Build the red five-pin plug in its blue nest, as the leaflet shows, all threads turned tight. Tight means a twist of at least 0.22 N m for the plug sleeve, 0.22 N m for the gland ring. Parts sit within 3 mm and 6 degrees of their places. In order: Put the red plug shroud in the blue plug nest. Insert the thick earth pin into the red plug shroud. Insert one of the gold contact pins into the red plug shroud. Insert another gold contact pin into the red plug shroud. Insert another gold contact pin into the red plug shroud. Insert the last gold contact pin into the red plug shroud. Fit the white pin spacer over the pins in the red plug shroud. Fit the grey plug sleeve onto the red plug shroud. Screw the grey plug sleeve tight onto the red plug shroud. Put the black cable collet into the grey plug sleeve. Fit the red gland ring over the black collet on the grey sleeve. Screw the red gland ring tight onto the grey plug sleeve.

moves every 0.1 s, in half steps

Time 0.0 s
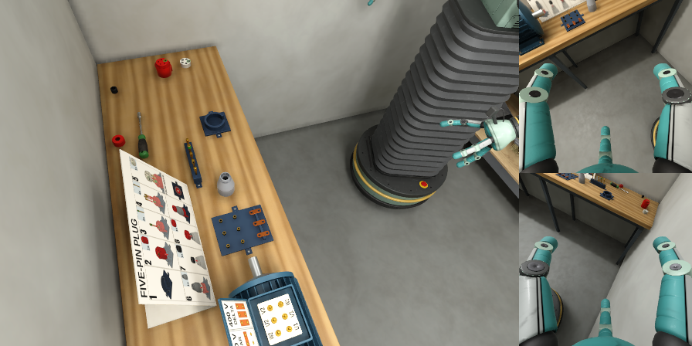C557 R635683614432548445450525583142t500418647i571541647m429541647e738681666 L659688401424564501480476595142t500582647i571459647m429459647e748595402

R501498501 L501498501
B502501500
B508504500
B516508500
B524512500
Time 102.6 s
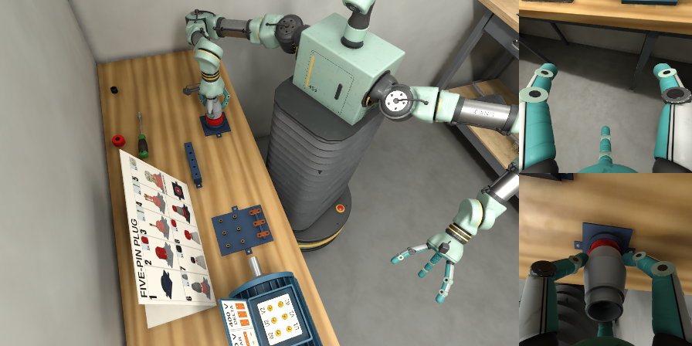C557 R468726468500600500509500600054t500464646i530517646m471517646e452684534 L628731315447565445417476550142t500582647i571459647m429459647e688639382

R501498501500594500500
R501498501500624500500e497482503
R501498501500636500500m525484487
R501498501500638500500
R501498501500640500500
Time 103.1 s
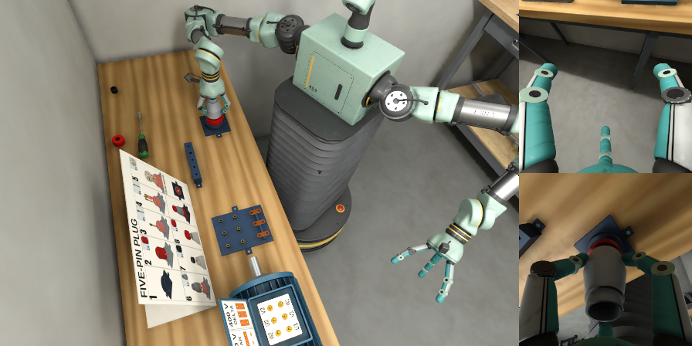C557 R468726468500600500581500558053t500465646i530517646m471517646e452680535 L628731315447565445417476550142t500582647i571459647m429459647e688639382

R501498499500640500500
R500498500500640500500
R500498500500640500500
R500498500500640500500
R500496500500640500500
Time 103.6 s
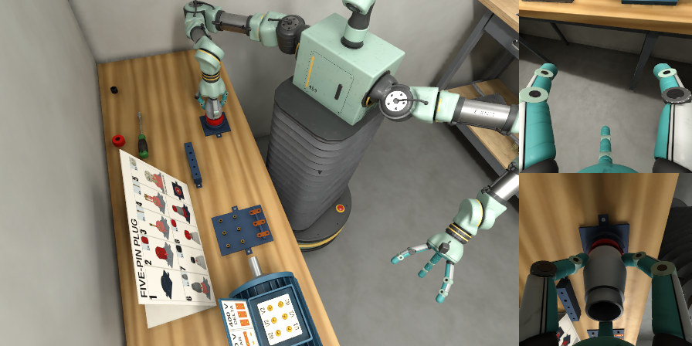C557 R468726468500600500596500474053t500464646i530517646m471517646e451675535 L628731315447565445417476550142t500582647i571459647m429459647e688639382

R500496500499640499500
R500498500499640499500
R500498500499640499500
R500498500500640500500m524483488
R499496501500640500500
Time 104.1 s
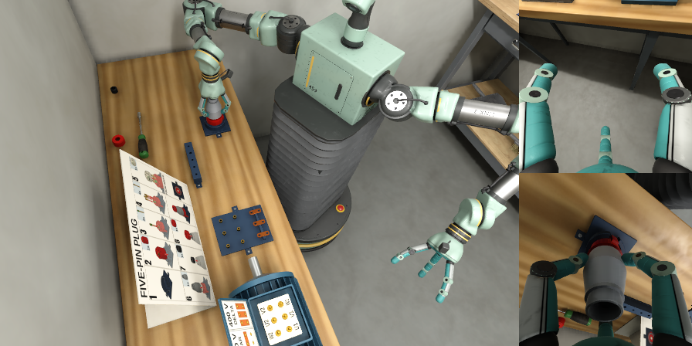C557 R468726467500600500522500402053t500464646i530517646m471517646e451672535 L628731315447565445417476550142t500582647i571459647m429459647e688639382

R499498501500640500500
R499498501500640500500
R499498501500640500500
R499498501500640500500
R500498503499640501500
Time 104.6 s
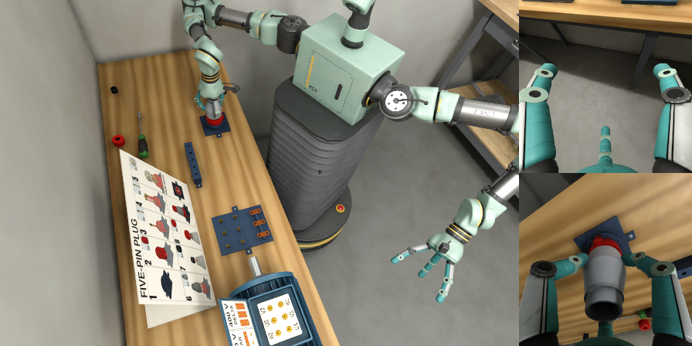C557 R467726467500600501430500428053t500464646i530517646m471517646e451669535 L628731315447565445417476550142t500582647i571459647m429459647e688639382

R500498503499640501500
R500498503499640501500
R500498503500634500500
R500496503500598500500
R500496503
